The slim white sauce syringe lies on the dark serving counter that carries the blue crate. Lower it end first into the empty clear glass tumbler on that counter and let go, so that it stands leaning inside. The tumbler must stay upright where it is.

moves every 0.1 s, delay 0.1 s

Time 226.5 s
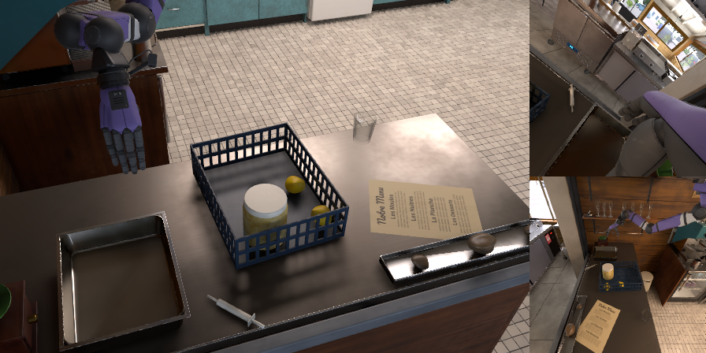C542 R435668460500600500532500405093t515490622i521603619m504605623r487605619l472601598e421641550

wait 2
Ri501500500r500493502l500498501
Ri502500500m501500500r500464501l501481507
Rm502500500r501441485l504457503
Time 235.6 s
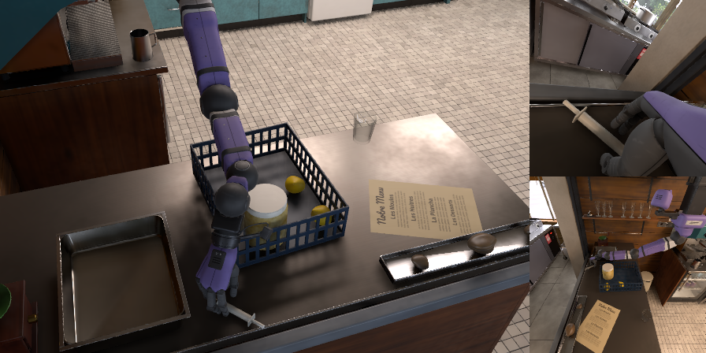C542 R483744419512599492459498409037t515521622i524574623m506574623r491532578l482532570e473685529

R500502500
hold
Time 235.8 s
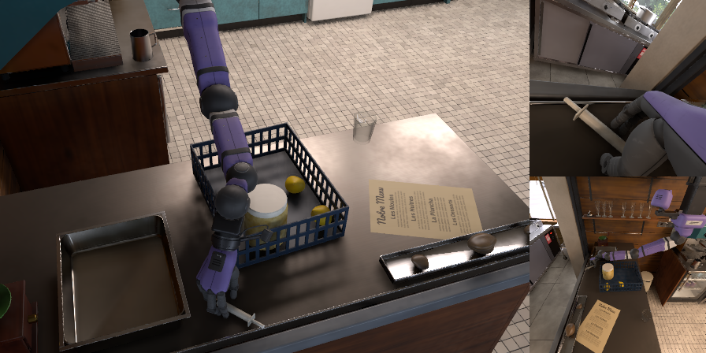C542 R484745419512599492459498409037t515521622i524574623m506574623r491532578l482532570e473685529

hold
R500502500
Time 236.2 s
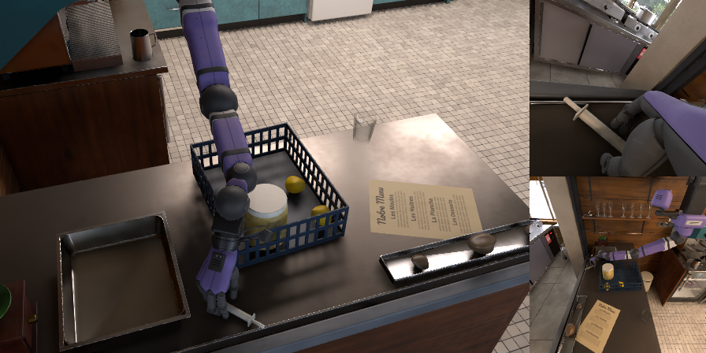C542 R483745418512599492459498409037t515521622i524574623m506573623r491532578l482532570e473685529

hold
Rm501501500
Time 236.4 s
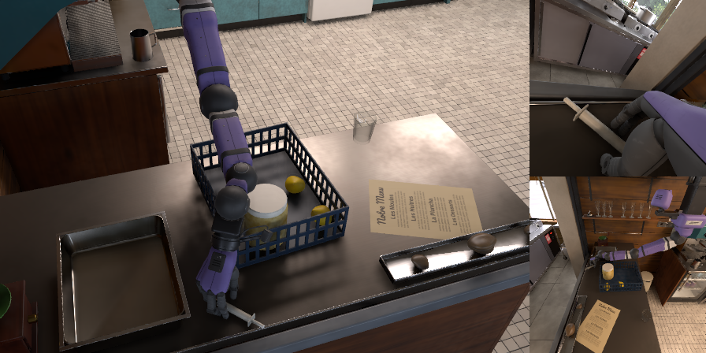C542 R483745418512599492459498409037t515521622i524574623m506573623r491532578l482532570e473685529

Rm501502500
Rt500505500i500495500m501497500
R500503501i500494500m500496500
Ri500494500
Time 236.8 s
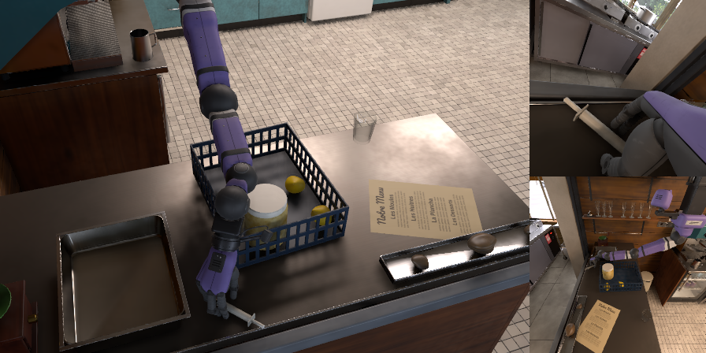C542 R484745418512599492459498409037t515521622i524573623m507573623r491532578l482532570e473684529

Rt500506500i500494500m500495500
Ri500494500m500495500
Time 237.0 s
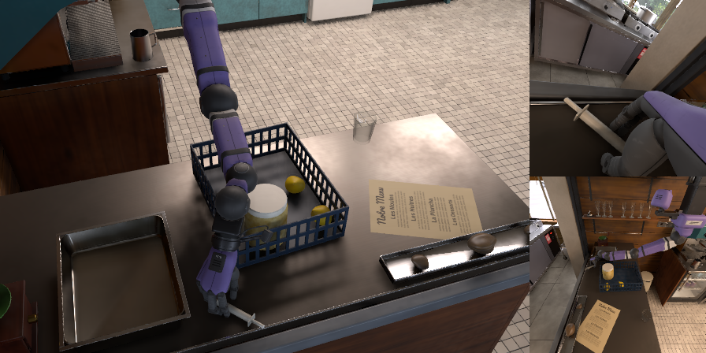C542 R484745418512599492459498409032t515522622i524569623m507570623r491532578l482532570e473684529

Rt500506499i500494499
Rt500506499i500494499m500495500
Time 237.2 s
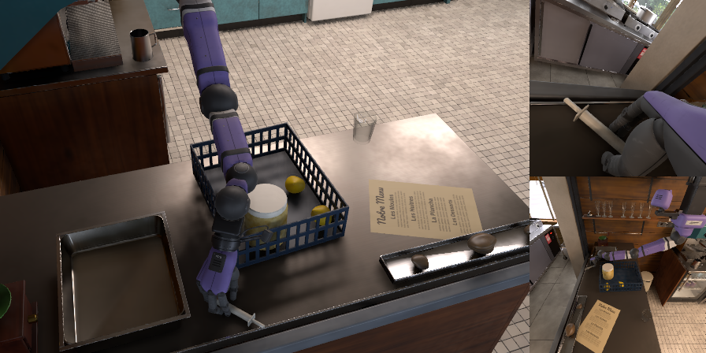C542 R484745418512599492459498409027t515524622i524565623m507567623r491532578l482532570e473684529

Rt500506499i500495499m500495500
Rt500504500i500498500
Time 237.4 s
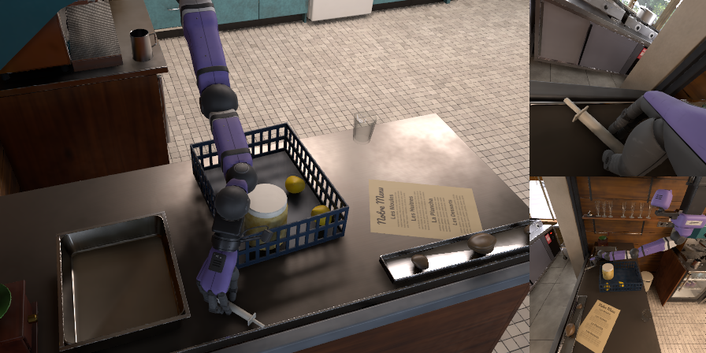C542 R484745418512599492459498409021t515527622i524562623m507565623r491532578l482532570e473684529

Rt500504500i500499500m499495500
Rt500499500i500503501m499495500
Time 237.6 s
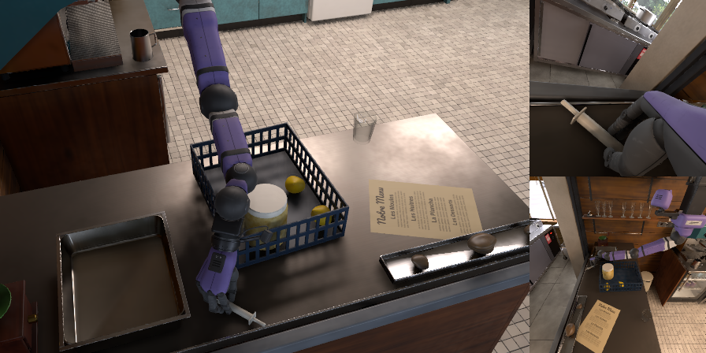C542 R483745418512599492459497409017t515530622i524560622m507563623r491532578l482532570e473684529

Rm500495500
Rm500495500
